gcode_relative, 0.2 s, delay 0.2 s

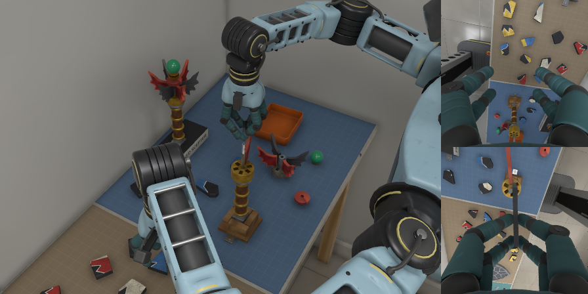R 447 -12 388, 0 -1 -100, -98 -21 1, 1, tips 19 -7 130, 19 10 130, -19 7 131, -19 -4 131. L 403 330 370, 0 0 -100, 99 15 0, 56, tips 18 36 131, 19 -36 131, -19 -36 131, -19 36 131. Base. Camera 75 723 1107, 37 -63 -68, -87 -50 0

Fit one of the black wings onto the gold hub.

T1 G91 G1 X0.3 Y-2.0 Z-28.5 A0.0 B0.0 C0.0 S0.0
T2 G91 G1 X0.0 Y-0.3 Z0.1 A-0.1 B-0.1 C0.0 S56.1
